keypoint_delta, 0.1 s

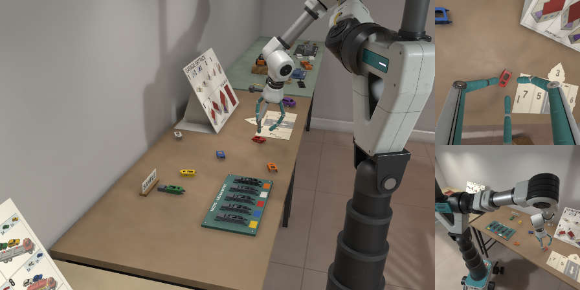R 202 678 1694, -13 95 30, 52 -19 83, 48, tips 0 -29 200, 27 16 199, -27 16 200. Base. Camera 746, 1 41 91, 100 -3 0

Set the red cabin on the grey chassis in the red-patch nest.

R495505513506503478511508487t500500500i500500500m500500500 B500500500
